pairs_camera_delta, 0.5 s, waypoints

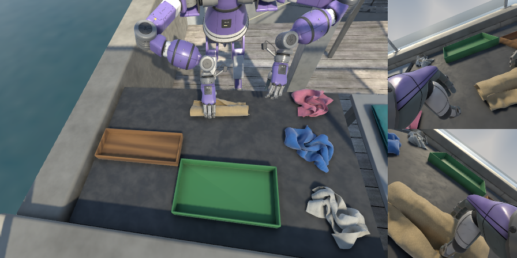R 93 -101 1012, 14 52 84, -6 85 -52, 74, tips 15 3 124, 21 91 126, 4 91 125, -13 92 122. L 337 -171 937, -14 55 82, 1 -83 56, 32, tips 14 -23 124, 21 -71 126, 4 -71 125, -13 -71 122. Base. Camera 1647, -11 -52 -85

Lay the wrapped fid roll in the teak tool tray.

R: position x=+39 y=+6 z=+4 rotation rx=-0.1 ry=+0.1 rz=+0.0 grip=+1 thumb thumb_x=+0 thumb_y=+0 thumb_z=+0 index index_x=+0 index_y=+0 index_z=+0 middle middle_x=+0 middle_y=+0 middle_z=+0 ring ring_x=+0 ring_y=+0 ring_z=+0 | L: position x=+0 y=+3 z=-2 grip=+1 thumb thumb_x=+0 thumb_y=+0 thumb_z=+0 index index_x=+0 index_y=+0 index_z=+0 middle middle_x=+0 middle_y=+0 middle_z=+0 ring ring_x=+0 ring_y=+1 ring_z=+0
